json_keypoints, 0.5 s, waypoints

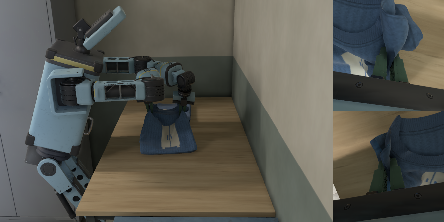R 393 80 168, 12 28 -95, 97 -22 6, 8. L 557 22 163, -5 31 -95, 98 -17 -11, 8. Base. Camera 236 -1751 831, 13 93 -34, 99 -14 -3
{"right": {"points": [378.9, 46.0, 281.8, 379.7, 82.8, 166.8, 406.7, 76.6, 168.3]}, "left": {"points": [563.5, -15.2, 276.9, 571.1, 19.6, 161.5, 543.6, 24.3, 164.4]}, "base": [0.0, 0.0, 0.000]}

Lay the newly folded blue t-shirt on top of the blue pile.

{"right": {"points": [378.6, 46.1, 282.0, 381.6, 82.3, 167.1, 404.5, 77.1, 168.4]}, "left": {"points": [563.4, -15.3, 277.1, 570.0, 19.8, 161.8, 544.9, 24.0, 164.5]}, "base": [1.1, 8.6, 0.000]}
